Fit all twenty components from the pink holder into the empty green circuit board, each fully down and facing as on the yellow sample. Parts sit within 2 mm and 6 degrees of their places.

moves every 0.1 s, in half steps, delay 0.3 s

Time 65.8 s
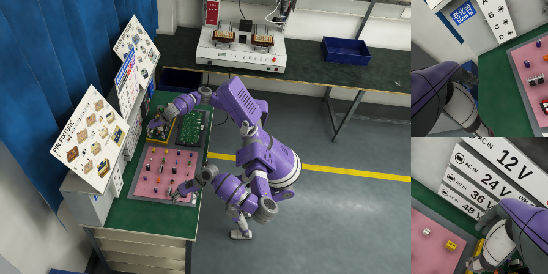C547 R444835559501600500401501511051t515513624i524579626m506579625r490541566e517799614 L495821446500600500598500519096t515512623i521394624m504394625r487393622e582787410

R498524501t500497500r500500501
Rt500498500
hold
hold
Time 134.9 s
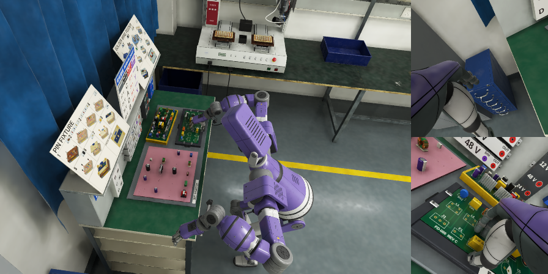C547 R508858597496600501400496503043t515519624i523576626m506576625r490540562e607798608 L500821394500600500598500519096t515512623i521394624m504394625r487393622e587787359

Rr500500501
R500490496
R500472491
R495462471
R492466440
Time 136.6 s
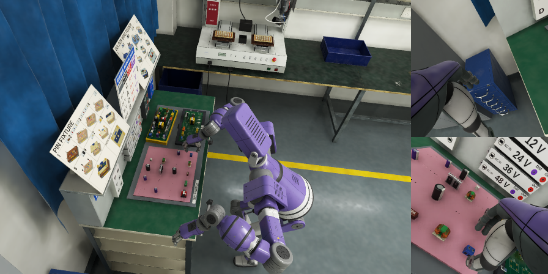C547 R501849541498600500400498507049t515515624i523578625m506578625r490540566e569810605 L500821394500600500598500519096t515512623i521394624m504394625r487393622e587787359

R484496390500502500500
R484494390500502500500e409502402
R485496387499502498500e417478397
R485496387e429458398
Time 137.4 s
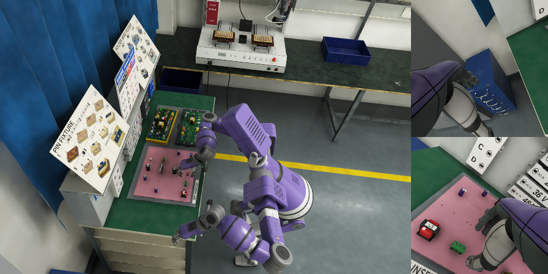C547 R494847493500600501401500510049t515515624i523578625m506578625r490540566e525811568 L500821394500600500598500519096t515512623i521394624m504394625r487393622e587787359

R497524479
hold
R500504500
R500500500
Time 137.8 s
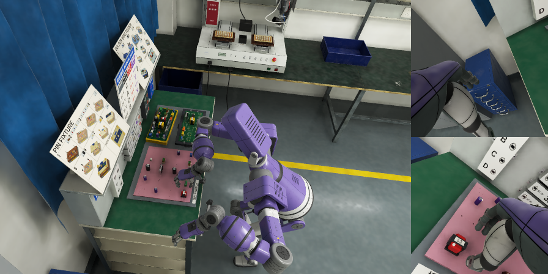C547 R493851480500600501401500511049t515515624i523578625m506578625r490540566e518806554 L500821394500600500598500519096t515512623i521394624m504394625r487393622e587787359

hold
R498508492t500505500i500495500m500495500
R497526479
R499536473t500505500i500495500m501495500
R499534478t500504500i500495500m501495500
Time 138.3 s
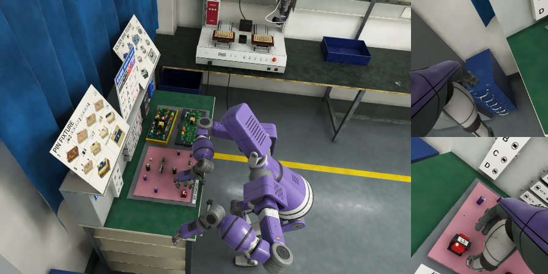C547 R492852480500600500401500511049t515515624i523578625m506578625r490540566e518807553 L500821394500600500598500519096t515512623i521394624m504394625r487393622e587787359

R499524489t500504500i500495500m500495500
R500512496t500504500i500495500m500495500
Rt499504500i500495500m500495500
Rt499504500i500494500m500495500
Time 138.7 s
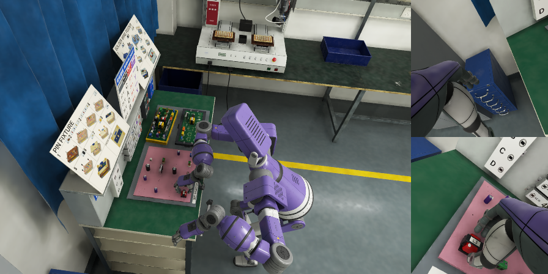C547 R492858475500600500401500511037t515520624i523572626m507572625r490540566e517810548 L500821394500600500598500519096t515512623i521394624m504394625r487393622e587787359

Rt500502499i500498499m500499499
Rt501507498i500497498m500497498r500500498
Rt501512497i499495498m500495498r500500497
hold
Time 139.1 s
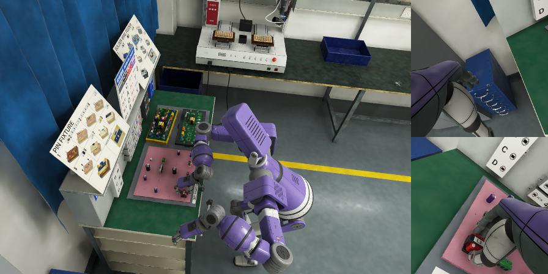C547 R492859475500600500401500511029t515523625i524567626m507567626r490540566e517811548 L500821394500600500598500519096t515512623i521394624m504394625r487393622e587787359

R500492500i499494499r500500497
R500478500t501510498r500500497
R500462504e498474505
R500446516m499495498r500500497e502466515
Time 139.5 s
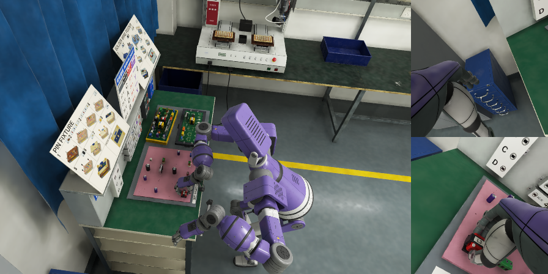C547 R492859475500600500401500511028t515525624i523568625m507568625r490540563e517812548 L500821394500600500598500519096t515512623i521394624m504394625r487393622e587787359

R501450543e509474541
R504470578e523484579
R504492601r500501498e537496599
R504496610e549498608
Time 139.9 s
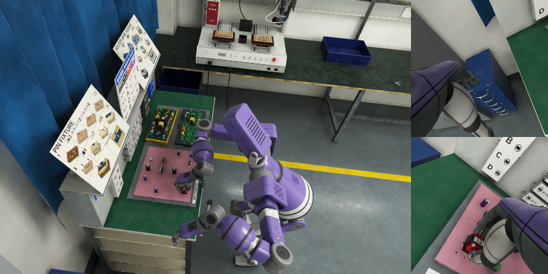C547 R492850477499600500401499511028t515524624i523567625m506567625r490540559e517807549 L500821394500600500598500519096t515512623i521394624m504394625r487393622e587787359

R505500612e559500605
R507498611r500501499e568500602
R506498609e577498592
R505498612e586498589
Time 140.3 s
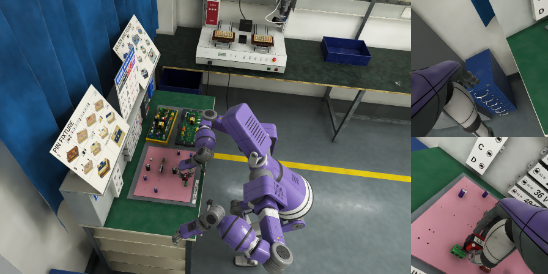C547 R493848499499600500401499511028t515524624i523567625m506567625r490541557e524805568 L500821394500600500598500519096t515512623i521394624m504394625r487393622e587787359

R504498610e591500580
R504496610e598498573
R504496610e601496562
R505496612500502500500e603494553
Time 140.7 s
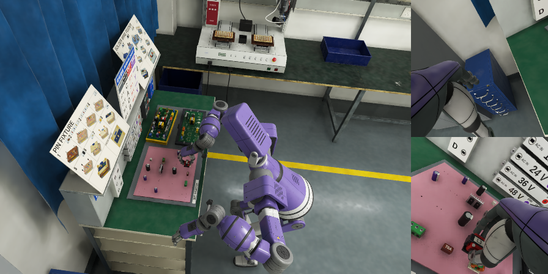C547 R494848522500600500401500511028t515524624i523567625m506567625r490542557e541805589 L500821394500600500598500519096t515512623i521394624m504394625r487393622e587787359

R505500612
R505496612
R504498610
R504498610
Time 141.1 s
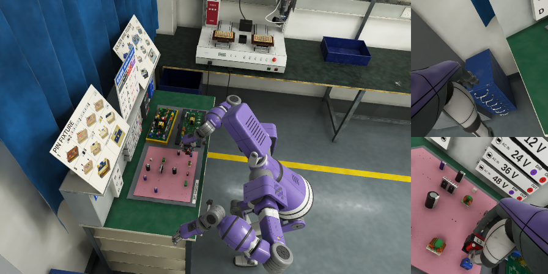C547 R495847546500600500401500511028t515524624i523567625m506567625r490542556e562805603 L500821394500600500598500519096t515512623i521394624m504394625r487393622e587787359

R505496612
R504498610
R505498612
R504496610
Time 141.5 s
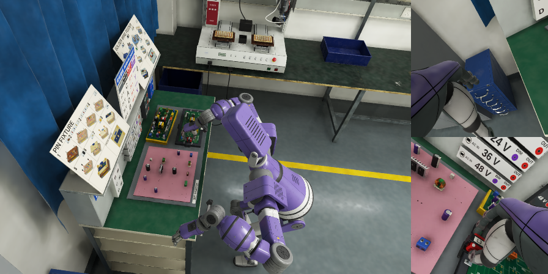C547 R496847569500600500401500511028t515524624i523567625m506567625r490542556e581804609 L500821394500600500598500519096t515512623i521394624m504394625r487393622e587787359

R505502603
R504512589
R503526563
R501536531
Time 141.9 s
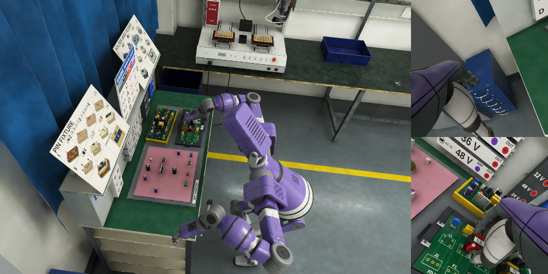C547 R497846593500600500401500512028t515524624i523567625m506567625r490542556e593803610 L500821394500600500598500519096t515512623i521394624m504394625r487393622e587787359

R499532507
R500516500
hold
hold
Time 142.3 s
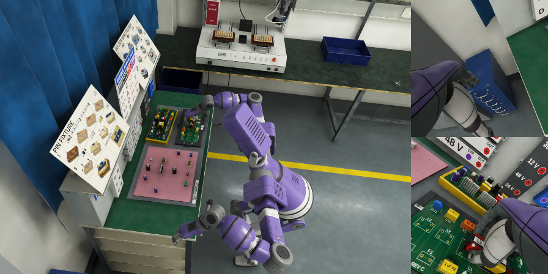C547 R497852604500600500401500512028t515524624i523567625m506567625r490542556e596803609 L500821394500600500598500519096t515512623i521394624m504394625r487393622e587787359

hold
R500504500500498500500
R500508500498496501500
R500510500
R500510500
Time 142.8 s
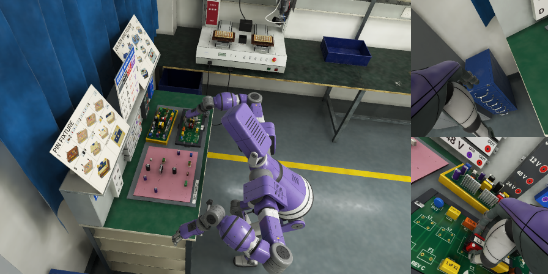C547 R497853604500600500401500511028t515524624i523567625m506567625r490542556e596803609 L500821394500600500598500519096t515512623i521394624m504394625r487393622e587787359

R500510500
R500508500
R500506500
hold
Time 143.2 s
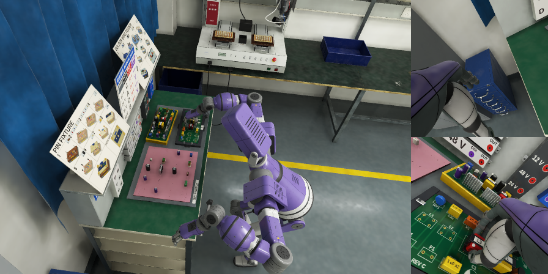C547 R497856604499600499400499510028t515524624i523567625m506567625r490542556e596803609 L500821394500600500598500519096t515512623i521394624m504394625r487393622e587787359

hold
Rt500508498i500496499m500497499r500501499
Rt500503500i500499500m500499500r500501500
Rt500499500i500501500m500501500r500499500
Rt500499500i500501500m500501500r500499501
Rt500498500i500502500m500502500
Rt500498500i500502500m500502500
Rt500497500i500503500m500503500
Rt500499500i500503500m500503500r500499502
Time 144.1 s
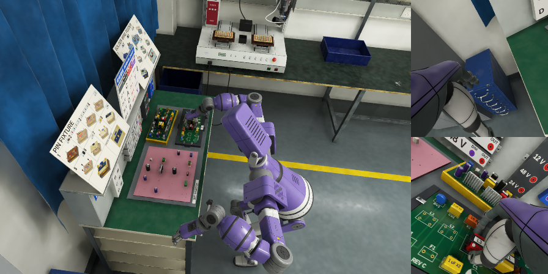C547 R497857604499600499400499510031t515523624i523569625m506569625r490542557e596803609 L500821394500600500598500519096t515512623i521394624m504394625r487393622e587787359

Rr500499505
Rr500498506
R499496498r500499506
R498480497
R495464487r500500503
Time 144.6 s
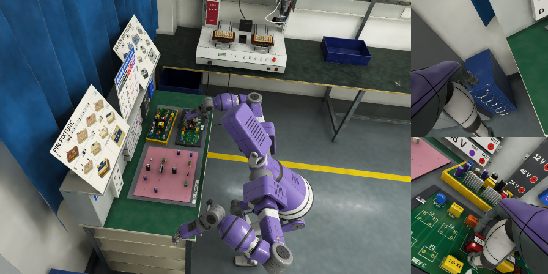C547 R497857604499600499400499510037t515521624i523572625m506572625r490541559e596803609 L500821394500600500598500519096t515512623i521394624m504394625r487393622e587787359

R481462462
R468470435
R457482414
R454490405e429506496
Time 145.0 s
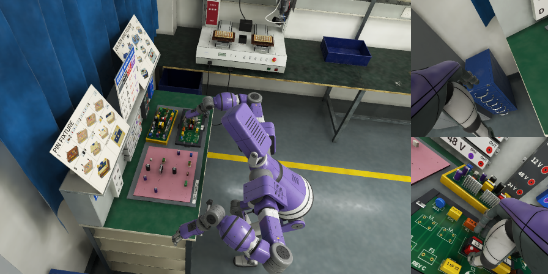C547 R497853603499600499400499510037t515521624i523573625m506573625r490540565e596803609 L500821394500600500598500519096t515512623i521394624m504394625r487393622e587787359

R451494399e419502490
R450494398e413500484
R451496399
R451494399
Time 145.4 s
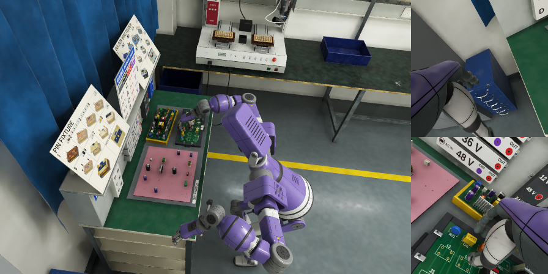C547 R489848586499600499401500510037t515521624i523573625m506573625r490540566e585804609 L500821394500600500598500519096t515512623i521394624m504394625r487393622e587787359

R451494399
R452496401502502499500
R452496398e406496447
R451494399e412494441
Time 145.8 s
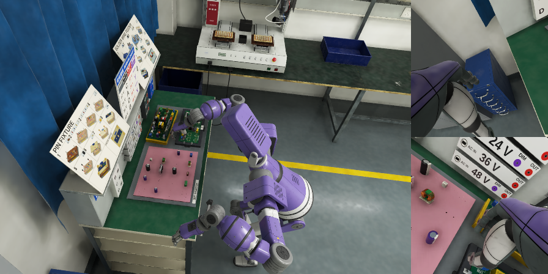C547 R478847564499600500400500510037t515521624i523573625m506573625r490540566e566805604 L500821394500600500598500519096t515512623i521394624m504394625r487393622e587787359

R450492398e416494435
R452496398e423498431
R455502408e435498433
R462508423
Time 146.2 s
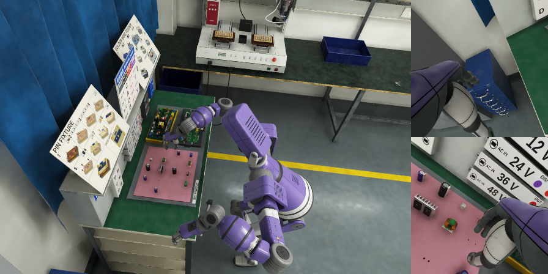C547 R468846543500600500401500511037t515521624i523573625m506573625r490540566e546804594 L500821394500600500598500519096t515512623i521394624m504394625r487393622e587787359

R476520449
R488530470
R495522491
hold
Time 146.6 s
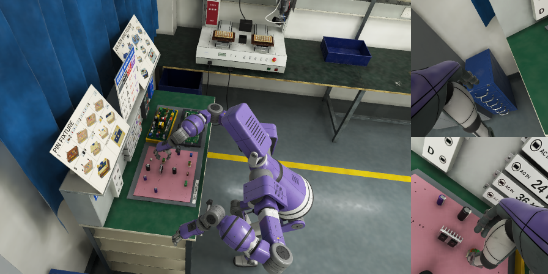C547 R458846524500600500401500511037t515521624i523573625m506573625r490540566e532804579 L500821394500600500598500519096t515512623i521394624m504394625r487393622e587787359

hold
R500500500
R499504498t500502500i500497500m500497500
R498518485t500505500i500495500m500495500
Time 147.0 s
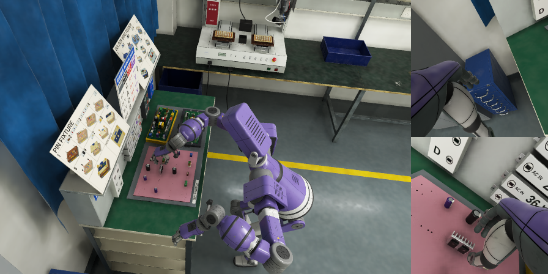C547 R456850520500600500401500511037t515521624i523573625m506573625r490540566e529806576 L500821394500600500598500519096t515512623i521394624m504394625r487393622e587787359

R499532473i500495500m500495500
R497536474t500504500i500495500m500495500
R497530483t500504500i500495500m500495500
R501516493i500495500m500495500
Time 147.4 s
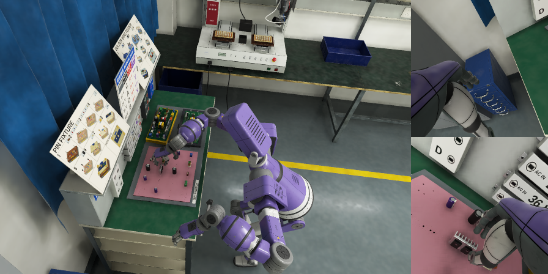C547 R456853518500600500401500511030t515524624i523569626m506569625r490540566e529807575 L500821394500600500598500519096t515512623i521394624m504394625r487393622e587787359

Rt500504500i500494500m500495500
R500500500t500504500i500494500m500495500
Rt500504500i500494500m500495500
Rt500504500i500494500m500495500
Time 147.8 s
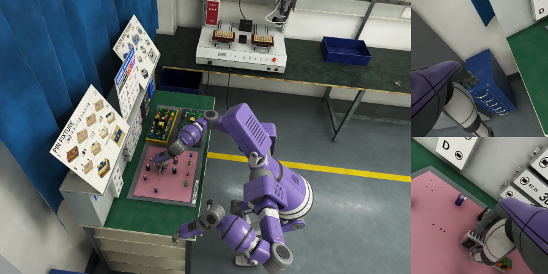C547 R456858515500600500401500511020t515528624i524563626m506563625r490540566e527810573 L500821394500600500598500519096t515512623i521394624m504394625r487393622e587787359

Rt500502499i500498499m500499499
Rt500507498i499497498m500498498r500500498
R500498500t501512496i499496497m500497497r500500497
R500486500i499495498m500496498r500500497
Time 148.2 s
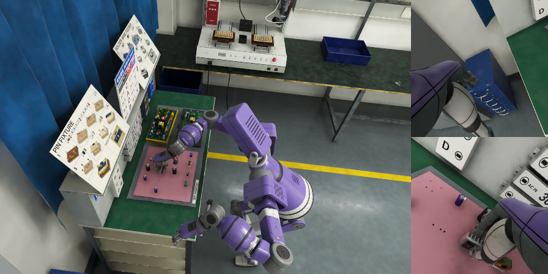C547 R456858515500600500401500511014t515530625i524558626m506558626r490540566e527810573 L500821394500600500598500519096t515512623i521394624m504394625r487393622e587787359

R499472503t501511497i499494498m500495498r500500497
R504458516r500500497e504472511
R511450533r500500497
R519452558r500500497
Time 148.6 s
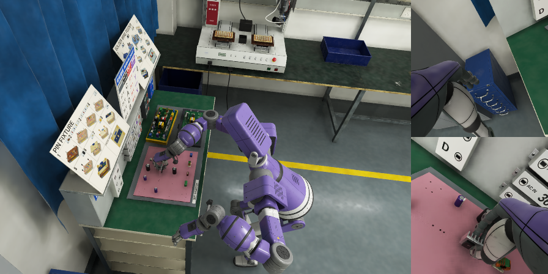C547 R456856515500600500401500511012t515532624i524559625m506559625r490540563e527810573 L500821394500600500598500519096t515512623i521394624m504394625r487393622e587787359

R525466582
R530482598r500501497
R532492602e568496568
R532498602e568496560
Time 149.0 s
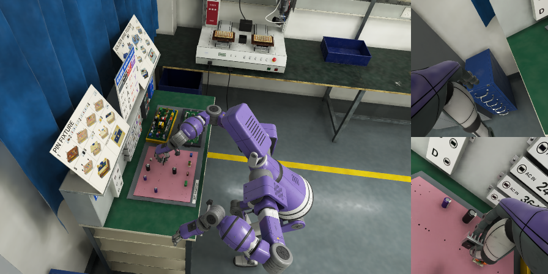C547 R459846524500600500401500511012t515532624i524558625m507559625r490540559e531805578 L500821394500600500598500519096t515512623i521394624m504394625r487393622e587787359

R532498602r500501499e573498558
R533498603e575500552
R533496603e575498545
R532496602r500502499
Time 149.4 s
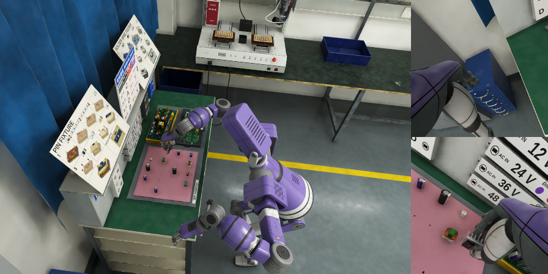C547 R466845546500600500401500511012t515532624i524558625m507559625r490541557e545804592 L500821394500600500598500519096t515512623i521394624m504394625r487393622e587787359

R532496602
R533500601499502498500
R533498603
R532498602
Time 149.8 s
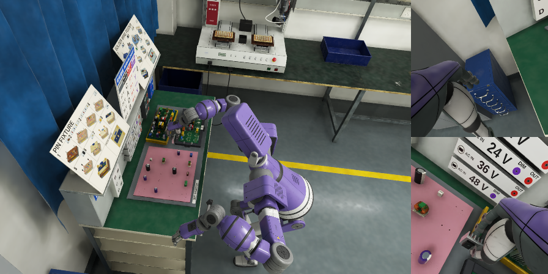C547 R472844568500600500401500511012t515532624i524558625m507559625r490543556e560804602 L500821394500600500598500519096t515512623i521394624m504394625r487393622e587786359

R533496603
R532498602
R532506602
R526516588
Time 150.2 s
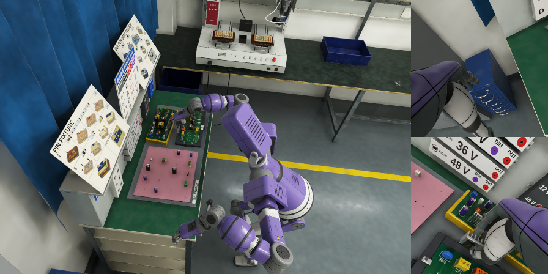C547 R479844590500600500401500511012t515532624i524558625m507559625r490544555e574804607 L500821394500600500598500519096t515512623i521394624m504394625r487393622e587786359

R521528571
R514536542
R506538519
R500524504
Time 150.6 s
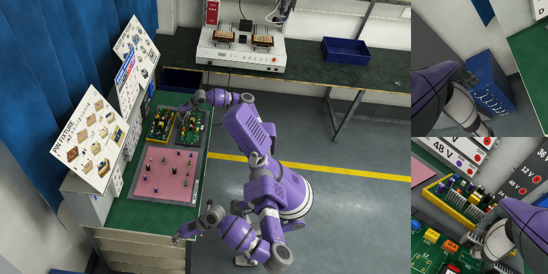C547 R485846610500600500401500511012t515532624i524558625m507559625r490544555e583804609 L500821394500600500598500519096t515512623i521394624m504394625r487393622e587786359

R500508500
hold
hold
R498504501501500493500
